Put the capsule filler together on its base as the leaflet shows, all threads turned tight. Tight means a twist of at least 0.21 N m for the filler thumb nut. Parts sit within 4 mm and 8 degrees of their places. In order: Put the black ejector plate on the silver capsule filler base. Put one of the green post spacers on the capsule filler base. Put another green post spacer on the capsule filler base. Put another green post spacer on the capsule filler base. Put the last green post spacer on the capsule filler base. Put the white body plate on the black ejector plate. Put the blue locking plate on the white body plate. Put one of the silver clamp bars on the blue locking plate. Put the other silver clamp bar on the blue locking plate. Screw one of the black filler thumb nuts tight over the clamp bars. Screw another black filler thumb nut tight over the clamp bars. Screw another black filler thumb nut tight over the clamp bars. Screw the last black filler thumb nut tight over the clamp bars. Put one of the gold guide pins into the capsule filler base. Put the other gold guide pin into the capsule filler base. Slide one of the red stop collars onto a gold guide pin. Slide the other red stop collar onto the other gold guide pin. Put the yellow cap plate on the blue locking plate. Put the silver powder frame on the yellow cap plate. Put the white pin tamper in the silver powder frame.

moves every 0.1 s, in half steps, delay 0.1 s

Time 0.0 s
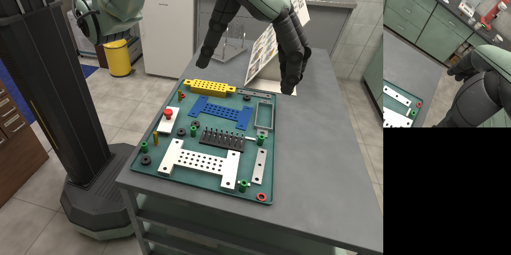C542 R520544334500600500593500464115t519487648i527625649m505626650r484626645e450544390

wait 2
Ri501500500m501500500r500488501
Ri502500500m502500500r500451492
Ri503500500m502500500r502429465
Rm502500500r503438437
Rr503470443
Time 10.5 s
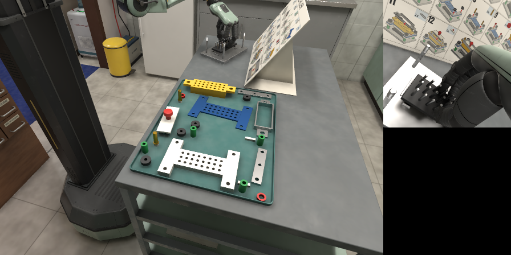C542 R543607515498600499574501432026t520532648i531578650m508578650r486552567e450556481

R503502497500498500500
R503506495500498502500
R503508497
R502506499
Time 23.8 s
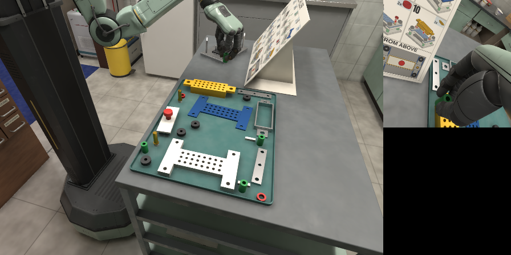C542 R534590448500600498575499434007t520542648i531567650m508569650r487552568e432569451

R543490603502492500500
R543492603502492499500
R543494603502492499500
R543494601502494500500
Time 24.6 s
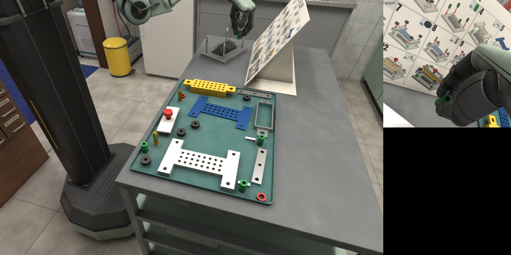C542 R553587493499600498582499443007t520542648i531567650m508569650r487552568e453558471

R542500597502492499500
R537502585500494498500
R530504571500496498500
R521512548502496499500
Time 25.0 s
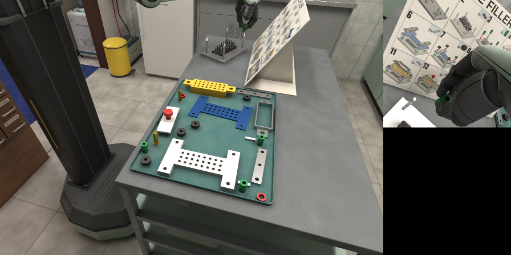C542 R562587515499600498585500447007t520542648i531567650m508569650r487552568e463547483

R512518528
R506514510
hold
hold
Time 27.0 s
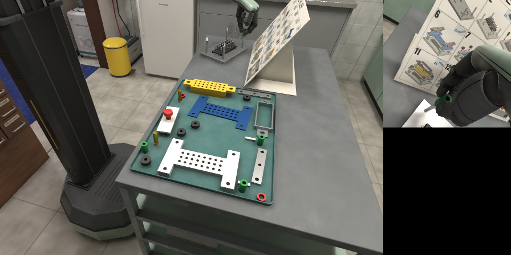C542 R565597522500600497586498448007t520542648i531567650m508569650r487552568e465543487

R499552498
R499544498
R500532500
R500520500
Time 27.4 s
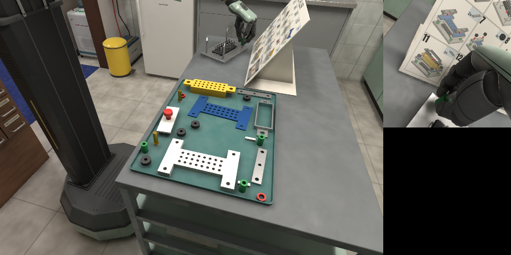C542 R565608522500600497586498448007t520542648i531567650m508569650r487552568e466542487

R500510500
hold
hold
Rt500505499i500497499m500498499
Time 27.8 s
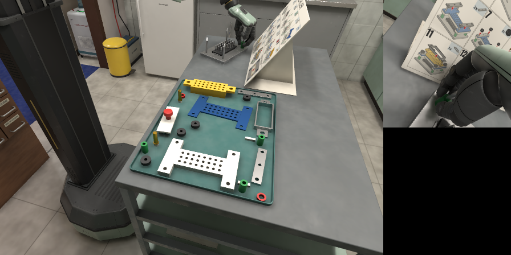C542 R565611522500600497586498448007t520542648i531567650m508569650r487552568e466542487

R500500500t499500500i500499500m500499500
Rt500499500i500501500m500501500
hold
Rt500499500i500502500m500501500
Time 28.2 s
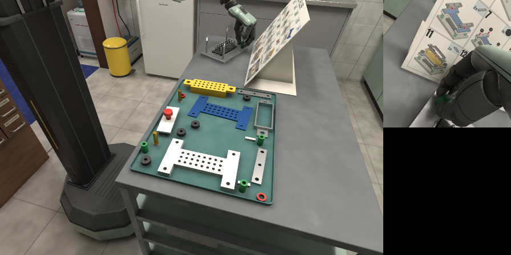C542 R565611522500600497586498448010t520540649i531568650m508570650r487552568e466542487

Rm500502500
Rt500495500i500506500m500506500r500500501
Rt500491500i500510500m500510500r500498505
Rt500492500i500510500r500497508
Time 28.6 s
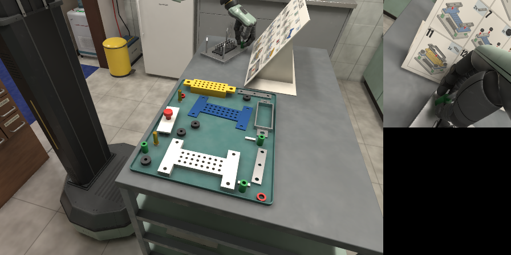C542 R565611522500600497586498448016t520538649i531572650m508574650r487552568e466542487

Rt500496500r500497508
Rm500501500r500499506
Rr500499504
R500498500
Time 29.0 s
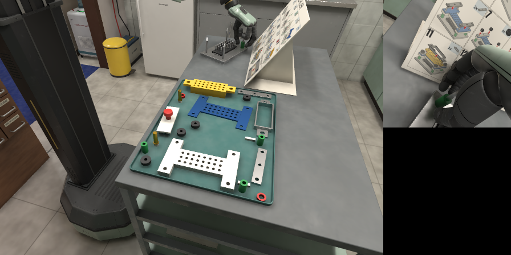C542 R565611522500600497586498448030t520532649i531580650m508581650r487549577e466542487

Rr500500502
R500498500
hold
R500490500
R498478500
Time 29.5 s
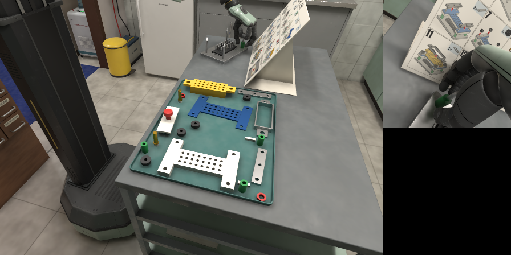C542 R565611522500600497586498448029t520532649i531580650m508580650r487549580e466542487

R498458500
R498438500
R498434493
R492442484500498500500
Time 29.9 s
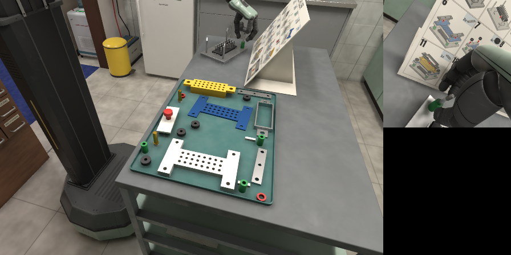C542 R565602522501600498586498448029t520532649i531580650m508580650r487549580e465543487

R481456467
R470470445500498502500
R458480426500496502500
R451484414
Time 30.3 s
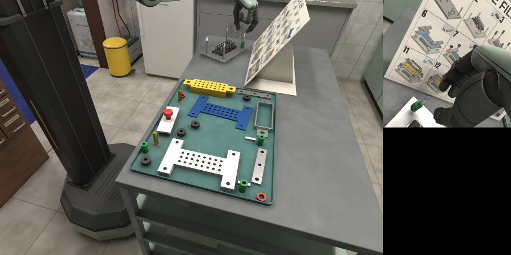C542 R561591516501600498586498450029t520532649i531580650m508580650r487549580e461549482

R446486407498496501500
R447486405500496502500
R445488404500496502500
R445492404500496502500
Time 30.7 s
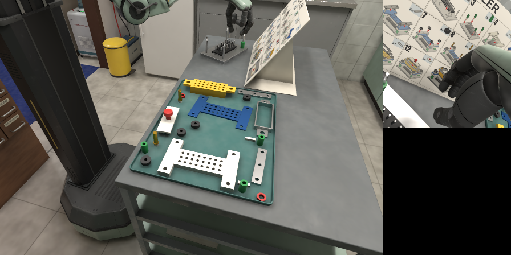C542 R549588496501600498588498453029t520532649i531580650m508580650r487549580e449560469

R445496404500496502500
R443498402
R445498404500496502500
R445500402
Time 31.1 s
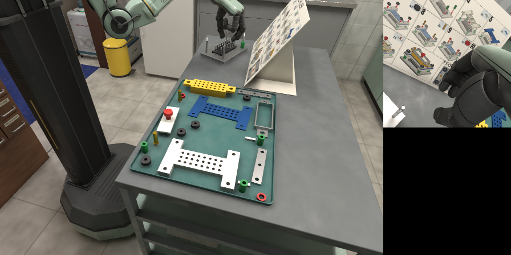C542 R537586475501600499589499455029t520532649i531580650m508580650r487549580e436568458

R445500402498496500500
R445502404498496500500
R444502406500496502500
R445502404500496502500
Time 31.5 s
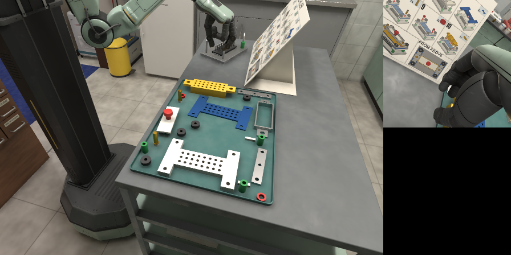C542 R525586454501600499591498459029t520532649i531580650m508580650r487549580e422572449

R445504404500496502500
R445506404500496502500
R446506409
R447506411498498500500
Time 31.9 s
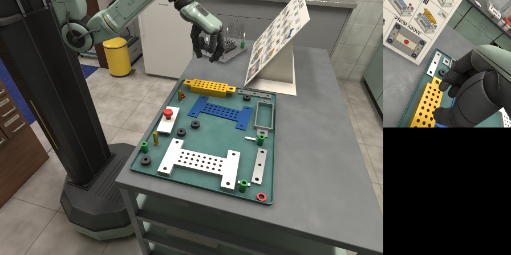C542 R513587433500600500592500462029t520532649i531580650m508580650r487549580e409573446

R451508414498496500500
R452508416
R454508419498498501500
R454510419500496502500
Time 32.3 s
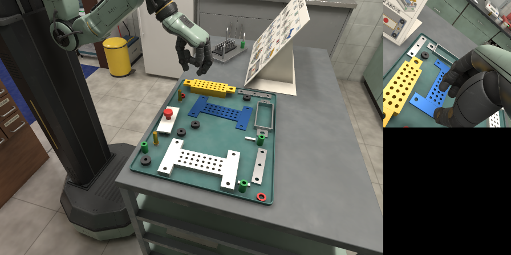C542 R501588414501600500593499464029t520532649i531580650m508580650r487549580e401573448

R452510418500496502500
R452510416
R451512414498498501500
R449512414500496502500
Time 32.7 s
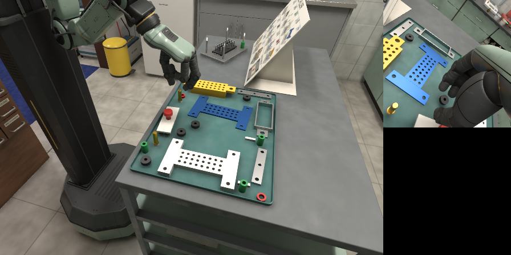C542 R491590396501600500594499467029t520532649i531580650m508580650r487549580e401573449

R447512411500496502500
R448514407500496502500
R448514407500496502500
R451514414498496501500
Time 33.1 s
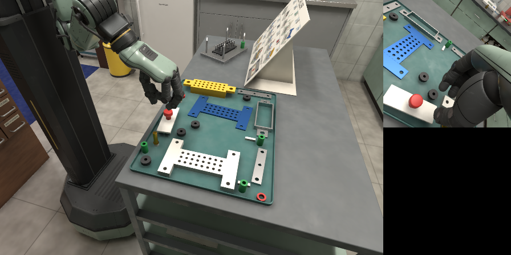C542 R479593376501600500595500470029t520532649i531580650m508580650r487549580e406573445

R456516426
R468518445500498502500
R479520466
R490518483
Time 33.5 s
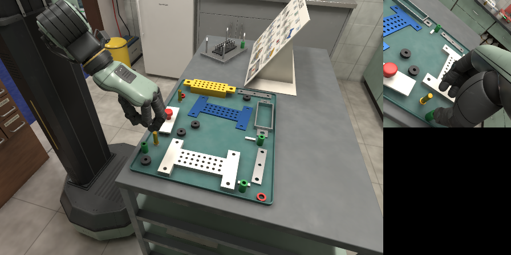C542 R470597360500600500596500473029t520532649i531580650m508580650r487549580e409572437

R496510493
hold
hold
R502518500
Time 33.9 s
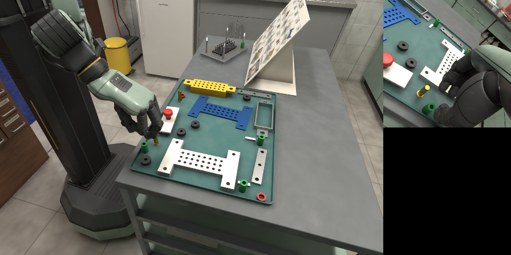C542 R468599357500600500596500473029t520532649i531580650m508580650r487549580e409572436

R504538501
R503552503
R501554502
R500546502
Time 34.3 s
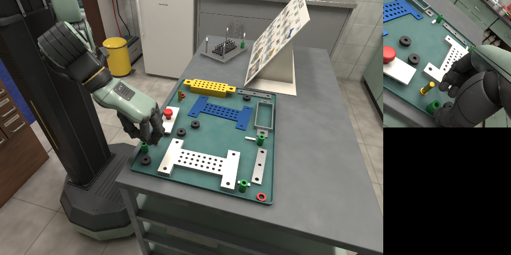C542 R469606357500600500596500473029t520532649i531580650m508580650r487549580e409573438

R498530500
R498514500
R500504500
hold
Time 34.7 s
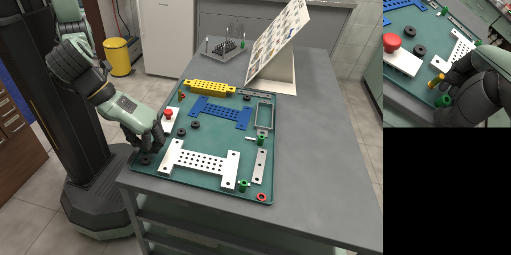C542 R469613357500600500596500473029t520532649i531580650m508580650r487549580e408573439

hold
Rt500502500i500498500m500498500
Rt500505500i500495500m500495500
hold
Rt500504500i500495500m500495500
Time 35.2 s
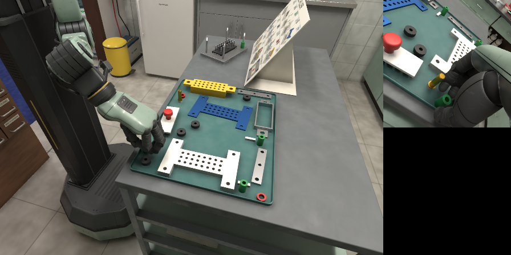C542 R469614357500600500596500473026t520534649i531578650m508578650r487549580e408573440

Rt500504500i500495500m500495500
Rt500504500i500495500m500495500
Rt500504500i500494500m500495500
Rt500504500i500494500m500495500
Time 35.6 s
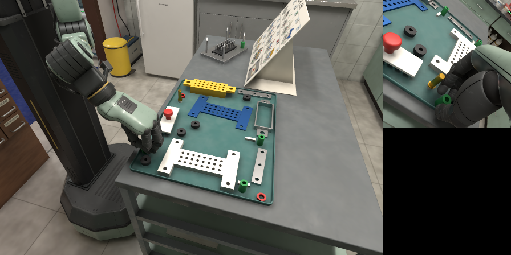C542 R469614358500600500596500473014t520539649i531572650m508572650r487549580e408573440

Rt500504500i500494500m500495500
Rt500501500i499499500m500499500
Rt500505499i499498499m500498499r500500499
Rt500509497i499497498m500497498r500500496
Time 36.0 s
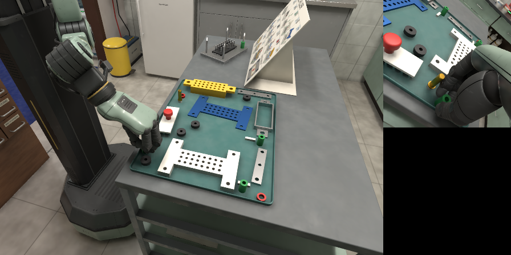C542 R469613358500600500596500473009t520540649i531567651m508569651r487549580e408573440

R500498500t501511496i499495498m500495497
R500486500r500500496
R500472500t501511497i499494498m500494497r500500497
R501452502r500500497
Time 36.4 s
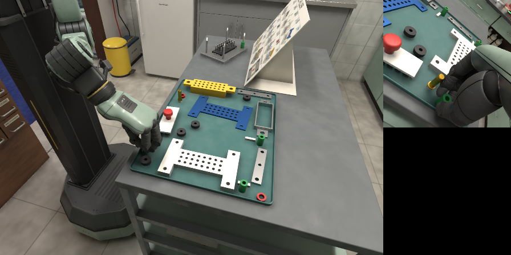C542 R469612358500600500596500473007t520542648i531568650m508569650r487549576e408573439

R502438507r500500497
R509440521m499494498r500501497
R517448539
R528464564500502500500r500501497
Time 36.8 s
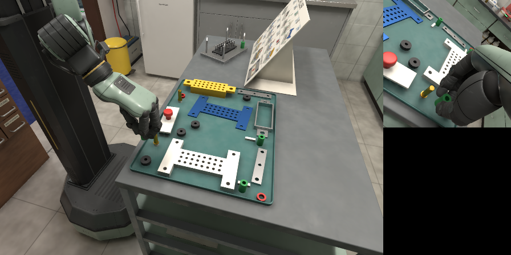C542 R470600360500600499596500473007t520542649i531567650m508569650r487549572e409573438

R537476585
R542482599r500501497
R544484599
R542486597502502499500
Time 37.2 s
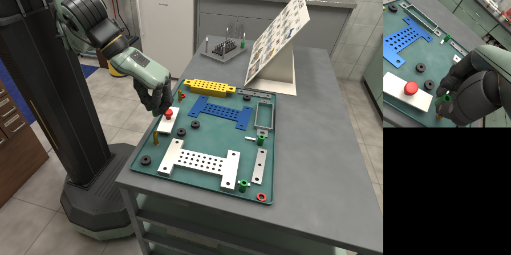C542 R477594377499600499596500472007t520542649i531567650m508568650r487550569e405573447

R541486594
R540488592
R538488589
R537490587
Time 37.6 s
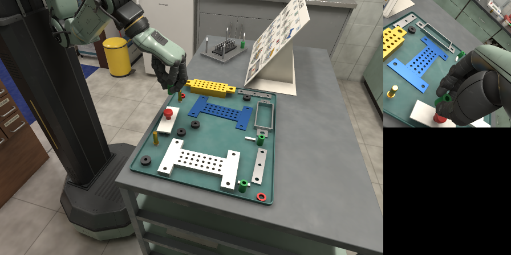C542 R486591398500600499596500471007t520542649i531567650m508568650r487551568e398573452

R537490583502502499500
R537490583
R536490583
R536492583500500500500
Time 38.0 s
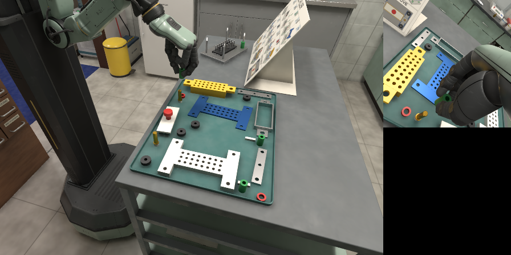C542 R494589417500600499595500469007t520542649i531567650m508568650r487551568e395572450

R537492585
R539492588
R540494590502500499500
R543494595502502499500
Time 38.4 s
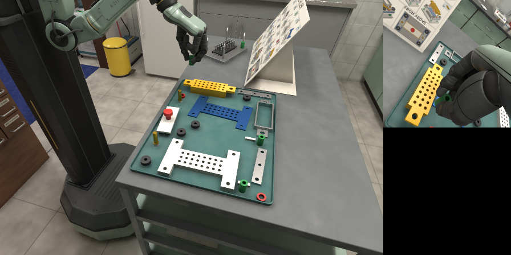C542 R502587436499600499595500469007t520542649i531567650m508568650r487551568e399573446

R544494599
R543494601
R543496601502500500500
R543498601
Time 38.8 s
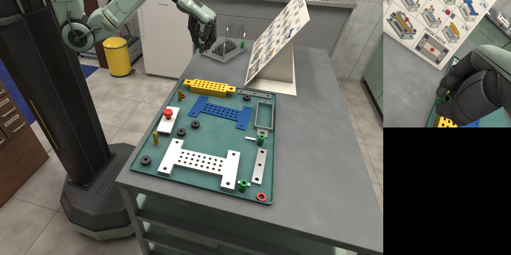C542 R512585457500600499595500468007t520542649i531567650m508568650r487551568e410573447

R543498601502502500500
R544498599
R544500599
R543500601
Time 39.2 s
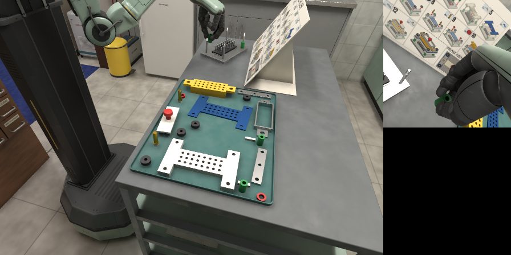C542 R522585479499600499594500467007t520542649i531567650m508568650r487551568e425571455

R543500601502502499500
R543502601
R542504599
R544502599
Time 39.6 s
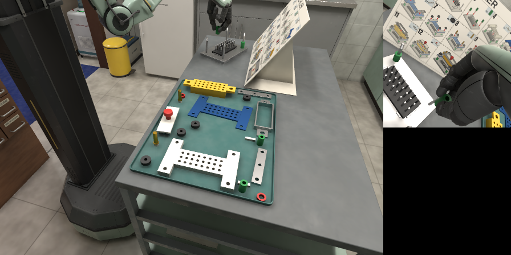C542 R531586502499600499594500465007t520542649i531567650m508568650r487551568e437566466

R544502599
R542504599500502498500
R540506590
R535506576
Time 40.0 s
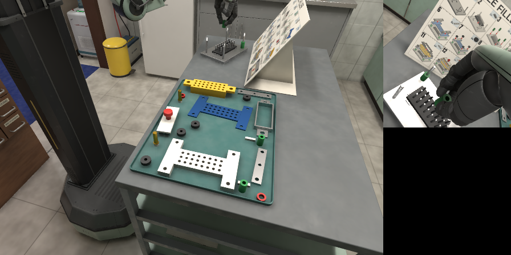C542 R541587524499600499594500465007t520542649i531567650m508568650r487551568e448557480

R525510558502500499500
R516516535
R508516516
R503508505
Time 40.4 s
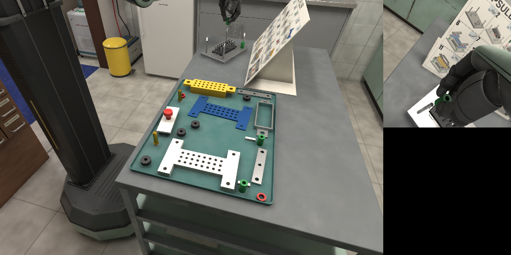C542 R547589537500600499593500464007t520542649i531567650m508568650r487551568e454550489

R500502500502500500500
hold
hold
R499506498499500498500
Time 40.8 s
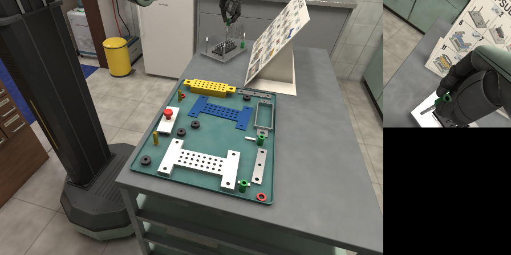C542 R547590538500600500593500464007t520542649i531567650m508568650r487551568e454549489

R499508498497500495500
R498510500
R500508500
R500508500
